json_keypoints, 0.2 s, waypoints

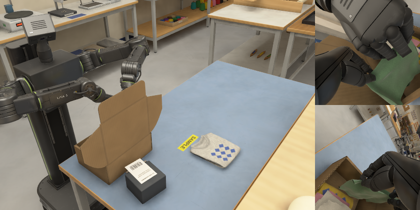R 451 51 179, 23 1 -97, 0 100 1, 0, tips 10 34 104, 19 41 105, 3 43 106, -11 39 103, -23 40 92. L 538 55 200, 33 5 -94, 0 100 5, 0, tips 14 -32 105, 17 -44 106, 2 -40 106, -11 -38 102, -23 -40 92. Base. Camera 1283 -582 882, -56 62 -55, 76 65 -4
{"right": {"points": [423.3, 49.8, 295.6, 451.4, 40.9, 178.9, 451.4, 60.9, 179.1], "thumb": [10.4, 34.3, 104.1], "index": [18.6, 40.8, 104.8], "middle": [2.8, 43.2, 105.5], "ring": [-11.1, 39.4, 102.8], "little": [-23.2, 40.2, 91.9]}, "left": {"points": [497.7, 48.7, 313.0, 537.8, 64.6, 200.6, 537.9, 44.6, 199.6], "thumb": [14.1, -32.1, 104.9], "index": [16.6, -44.4, 106.1], "middle": [1.6, -40.0, 106.3], "ring": [-10.9, -38.1, 101.7], "little": [-23.4, -40.2, 91.7]}, "base": [0.0, 0.0, 0.000]}

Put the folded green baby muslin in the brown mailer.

{"right": {"points": [428.5, 26.6, 272.7, 453.4, 14.7, 155.4, 453.3, 34.7, 155.1], "thumb": [14.8, 53.3, 95.3], "index": [16.4, 31.4, 100.7], "middle": [4.2, 36.6, 102.4], "ring": [-10.7, 38.8, 102.3], "little": [-23.5, 40.7, 91.8]}, "left": {"points": [504.8, 22.8, 289.2, 541.8, 38.7, 175.7, 541.9, 18.8, 174.7], "thumb": [14.9, -53.1, 96.0], "index": [16.3, -29.1, 99.6], "middle": [3.7, -33.1, 102.6], "ring": [-10.9, -38.9, 101.7]}, "base": [0.0, -0.2, 0.000]}
